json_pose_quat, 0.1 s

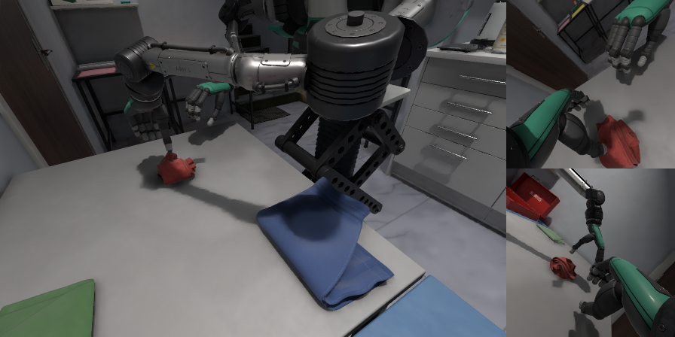R 395 -134 229, 53 24 -82, 75 33 58, 41, tips 15 19 124, 21 74 125, 4 74 125, -13 75 122, -27 77 110. L 526 -50 233, 0 2 -100, -17 98 2, 84, tips 15 3 124, 21 -96 125, 4 -96 125, -13 -97 122, -28 -98 106. Base. Camera 540 515 487, -34 -75 -57, -89 45 -5
{"right": {"position": [0.395, -0.134, 0.229], "rotation": [0.164, 0.519, 0.799, 0.255], "gripper": 0.041, "thumb": [0.015, 0.019, 0.124], "index": [0.021, 0.074, 0.125], "middle": [0.004, 0.074, 0.125], "ring": [-0.013, 0.075, 0.122], "little": [-0.027, 0.077, 0.110]}, "left": {"position": [0.526, -0.050, 0.233], "rotation": [0.002, -0.086, 0.996, 0.011], "gripper": 0.084, "thumb": [0.015, 0.003, 0.124], "index": [0.021, -0.096, 0.125], "middle": [0.004, -0.096, 0.125], "ring": [-0.013, -0.097, 0.122], "little": [-0.028, -0.098, 0.106]}, "base": [0.000, 0.000, 0.000]}

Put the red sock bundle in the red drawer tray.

{"right": {"middle": [0.004, 0.075, 0.125]}, "left": {"position": [0.524, -0.037, 0.236], "rotation": [0.005, -0.087, 0.996, -0.033], "middle": [0.004, -0.097, 0.125]}}
